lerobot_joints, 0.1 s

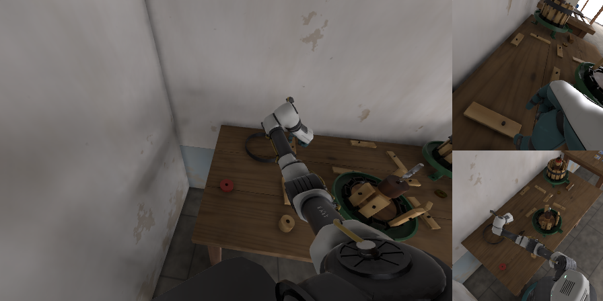R joints 39 31 61 -15 -99 111, 474 -616 80, 21 -16 -97, -61 -80 0, 29, tips 14 17 124, 15 78 125, 7 44 74, -10 40 66, -22 39 59. Torso joints 311. Base. Head -26 43. Camera 96 -41 632, 61 -32 -72, -44 -90 2
{"j1.pos": 38.6, "j2.pos": 31.5, "j3.pos": 60.5, "j4.pos": -14.6, "j5.pos": -98.9, "j6.pos": 110.8, "grip.pos": 30, "thumb_x.pos": 14.3, "thumb_y.pos": 16.8, "thumb_z.pos": 124.2, "index_x.pos": 14.7, "index_y.pos": 77.6, "index_z.pos": 125.4, "middle_x.pos": 6.7, "middle_y.pos": 43.8, "middle_z.pos": 73.7, "ring_x.pos": -10.2, "ring_y.pos": 40.0, "ring_z.pos": 66.1, "little_x.pos": -21.7, "little_y.pos": 39.2, "little_z.pos": 59.3, "t1.pos": 311.4, "forward.pos": 0.0, "left.pos": 0.0, "turn_left.pos": 0.0, "pan.pos": -25.9, "tilt.pos": 43.0}

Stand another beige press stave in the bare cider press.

{"j1.pos": 38.1, "j2.pos": 30.6, "j3.pos": 57.7, "j4.pos": -15.0, "j5.pos": -96.0, "j6.pos": 112.2, "grip.pos": 29, "thumb_x.pos": 14.3, "thumb_y.pos": 17.7, "thumb_z.pos": 124.2, "index_x.pos": 14.7, "index_y.pos": 76.6, "index_z.pos": 125.4, "middle_x.pos": 6.7, "middle_y.pos": 43.8, "middle_z.pos": 73.8, "ring_x.pos": -10.3, "ring_y.pos": 39.9, "ring_z.pos": 66.1, "little_x.pos": -21.5, "little_y.pos": 39.2, "little_z.pos": 59.4, "t1.pos": 311.4, "forward.pos": 0.2, "left.pos": 0.0, "turn_left.pos": 0.0, "pan.pos": -25.9, "tilt.pos": 43.1}
